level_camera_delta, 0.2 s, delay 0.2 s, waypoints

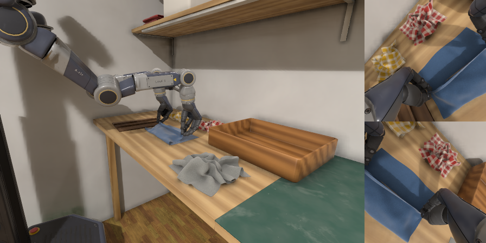R 7 273 814, -36 89 -30, 67 46 58, 0, tips 13 44 124, 20 51 126, 4 50 126, -13 47 121, -28 49 110. L -113 272 988, -40 89 -23, -76 -46 -45, 0, tips 15 -36 125, 25 -49 125, 5 -47 126, -10 -43 56, -22 -41 51. Base. Camera 1070, 0 27 96, 100 -1 0

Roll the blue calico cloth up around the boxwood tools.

R511508507491500510500t503518492i500488495m501494497r500500500l500501500 L510508508492500512500t502478492i496509497m500509495r500500500l500500500
